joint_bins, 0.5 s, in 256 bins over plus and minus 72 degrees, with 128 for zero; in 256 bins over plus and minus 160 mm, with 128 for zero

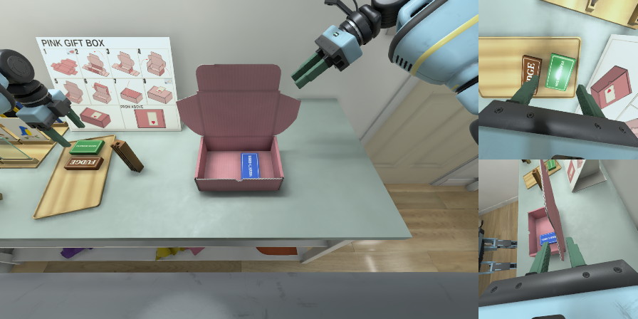R joints 115 31 -70 59 121 -88 -57, 626 -150 1048, -10 70 -71, 99 2 -12, 32. L joints 115 51 -91 49 91 -86 -91, 604 528 880, 0 -1 -100, 100 1 0, 74. Torso joints 393. Base. Head 0 53. Camera 194 0 1288, 60 0 -80, 0 -100 0

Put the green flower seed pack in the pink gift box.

128 128 128 128 128 128 128 75 125 127 129 125 128 131 126 165 128 128 128 128 128 128
